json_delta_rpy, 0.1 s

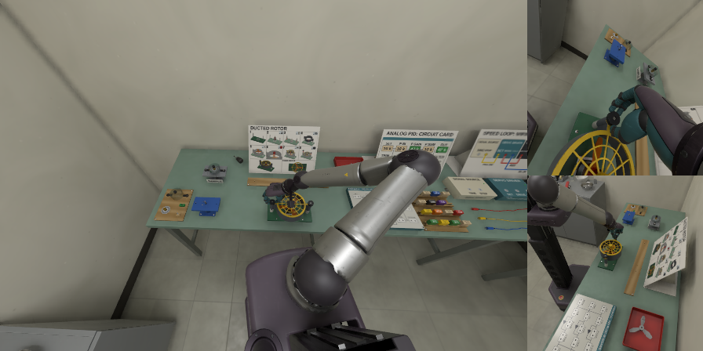R 442 19 116, 0 0 -100, 41 91 0, 22, tips 6 29 123, 24 65 125, 3 67 126, -10 43 56, -22 41 51. Base. Head -10 52. Camera 18 139 898, 60 -11 -79, -17 -99 0

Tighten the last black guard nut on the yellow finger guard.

{"arm": {"position": {"x": 0.5, "y": 0.2, "z": 0.0}, "rotation": {"roll": 0.0, "pitch": 0.0, "yaw": 8.7}, "grip": 0.33, "thumb": {"thumb_x": 1.9, "thumb_y": -4.0, "thumb_z": 0.1}, "index": {"index_x": 0.2, "index_y": 2.3, "index_z": 0.0}, "middle": {"middle_x": 0.4, "middle_y": 3.3, "middle_z": -0.3}, "ring": {"ring_x": 0.0, "ring_y": -0.1, "ring_z": 1.6}, "little": {"little_x": -0.2, "little_y": 0.0, "little_z": 1.5}}}
